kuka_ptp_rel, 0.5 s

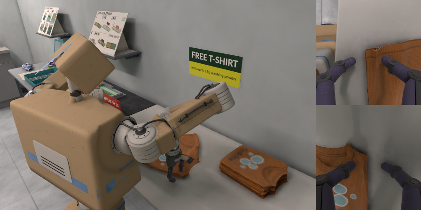R joints 109 27 -125 143 -66 -22 20, 282 -235 830, 20 0 -98, -98 0 -20, 45, tips 0 -31 146, 0 31 147. L joints 109 17 -123 141 -65 -20 27, 283 196 830, 20 0 -98, 98 0 20, 46, tips 0 31 146, 0 -31 147. Torso joints 452. Base. Camera -428 -670 1579, 72 53 -44, 57 -82 -5

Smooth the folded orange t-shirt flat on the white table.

R: PTP_REL {A1 4.53, A2 1.50, A3 2.53, A4 1.13, A5 -0.17, A6 7.34, A7 -0.18}
R: GRIP(45.1)
L: PTP_REL {A1 4.00, A2 1.62, A3 2.70, A4 1.24, A5 0.03, A6 6.18, A7 -0.14}
L: GRIP(45.4)
